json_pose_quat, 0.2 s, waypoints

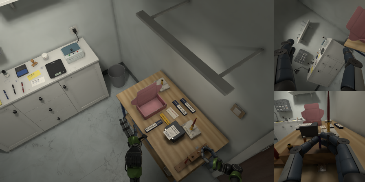R 577 -274 76, 86 52 0, 52 -86 0, 1, tips 0 -9 145, 12 10 146, -12 9 147. L 657 231 410, 97 26 2, 13 -41 -90, 126, tips 0 75 145, 12 -74 147, -12 -74 147. Base. Camera 187 148 1467, 55 2 -83, -3 -100 -5
{"right": {"position": [0.577, -0.274, 0.076], "rotation": [0.190, -0.682, -0.190, -0.680], "gripper": 0.001, "thumb": [0.000, -0.009, 0.145], "index": [0.012, 0.010, 0.146], "middle": [-0.012, 0.009, 0.147]}, "left": {"position": [0.657, 0.231, 0.410], "rotation": [0.456, -0.635, 0.295, -0.548], "gripper": 0.126, "thumb": [0.000, 0.075, 0.145], "index": [0.012, -0.074, 0.147], "middle": [-0.012, -0.074, 0.147]}, "base": [0.000, 0.000, 0.000]}

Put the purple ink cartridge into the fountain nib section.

{"right": {"position": [0.576, -0.273, 0.096], "rotation": [0.189, -0.682, -0.191, -0.680], "gripper": 0.000, "thumb": [0.000, 0.011, 0.134], "index": [0.012, -0.006, 0.139], "middle": [-0.012, -0.009, 0.138]}, "left": {"position": [0.657, 0.231, 0.411]}}
